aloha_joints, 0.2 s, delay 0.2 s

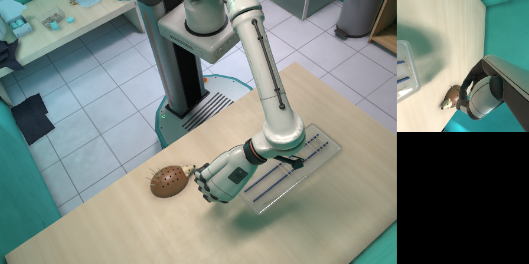R joints 31 52 66 -75 90 22, 504 -479 108, -69 1 -72, 17 -97 -18, 0, tips 24 59 154, 27 74 157, 9 62 99, -14 58 88, -31 57 79. Torso joints 520. Base. Camera 821 -728 954, -44 34 -83, 73 68 -11
[0.549, 0.911, 1.155, -1.312, 1.568, 0.391, 0.00, 0.024, 0.059, 0.154, 0.027, 0.074, 0.157, 0.009, 0.062, 0.099, -0.014, 0.058, 0.088, -0.031, 0.057, 0.079, 0.520, 0.000, 0.000, 0.000]

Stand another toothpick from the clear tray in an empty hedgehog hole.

[0.585, 1.017, 1.057, -1.521, 1.674, 0.114, 0.00, 0.025, 0.065, 0.151, 0.028, 0.069, 0.154, 0.009, 0.062, 0.099, -0.014, 0.058, 0.088, -0.029, 0.057, 0.080, 0.520, 0.000, 0.000, 0.000]
